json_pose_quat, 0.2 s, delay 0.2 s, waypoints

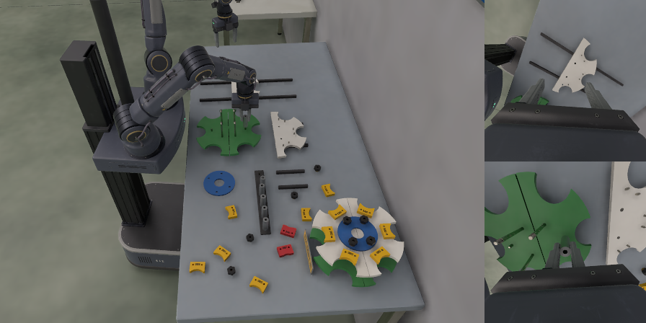R 448 63 940, 0 1 -100, 100 6 0, 19. L 329 426 1092, 0 0 -100, 84 55 0, 81. Base. Camera 550 -1183 2036, -6 67 -74, 100 8 -1
{"right": {"position": [0.448, 0.063, 0.940], "rotation": [0.003, -0.687, -0.727, -0.002], "gripper": 0.019}, "left": {"position": [0.329, 0.426, 1.092], "rotation": [0.002, -0.476, -0.879, 0.000], "gripper": 0.081}, "base": [0.000, 0.000, 0.000]}

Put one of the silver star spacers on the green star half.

{"right": {"position": [0.448, 0.063, 0.936], "rotation": [0.003, -0.688, -0.726, -0.002], "gripper": 0.009}, "left": {"rotation": [0.004, -0.476, -0.880, -0.002]}}
